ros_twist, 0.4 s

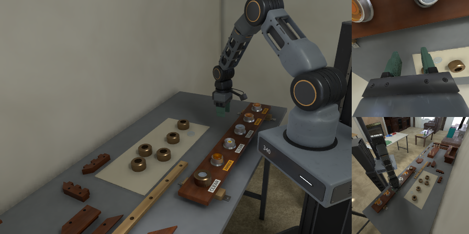R 118 -446 902, 0 0 -100, 78 62 0, 47. Base. Camera 705 584 1474, -29 -85 -45, -93 36 -6

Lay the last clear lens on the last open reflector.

twist: {linear: {x: 0.263, y: -0.055, z: -0.022}, angular: {x: 0.00, y: 0.00, z: 0.00}}
gripper: {position: 0.047}
cmd_vel: {linear: {x: 0.000, y: 0.000}, angular: {z: 0.000}}
